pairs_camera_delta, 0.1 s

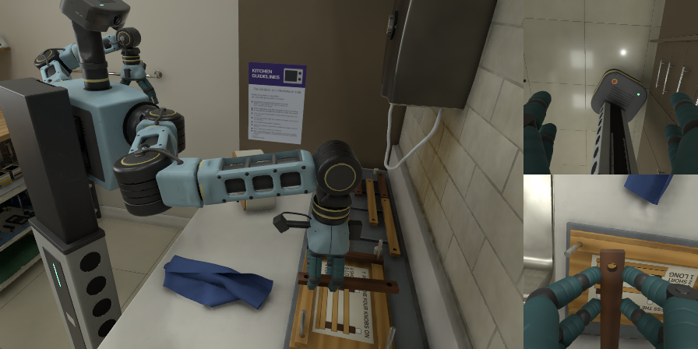R 108 185 622, -2 89 46, 7 -45 89, 16, tips 19 -15 130, 19 17 130, -19 16 130, -19 -16 130. L -467 -276 1297, -2 90 44, 99 10 -14, 112, tips 19 66 131, 19 -66 131, -19 -66 131, -19 66 131. Base. Camera 563, 2 -89 -45

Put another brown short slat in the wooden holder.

R: position x=-11 y=+24 z=-40 rotation rx=-0.7 ry=+6.8 rz=+3.0 grip=-15 thumb thumb_x=+0 thumb_y=+16 thumb_z=-7 index index_x=+0 index_y=-26 index_z=-13 middle middle_x=+0 middle_y=-25 middle_z=-13 ring ring_x=+0 ring_y=+24 ring_z=-11 | L: position x=+0 y=+0 z=+0 | base forward=+0 left=+0 turn_left=+0.0
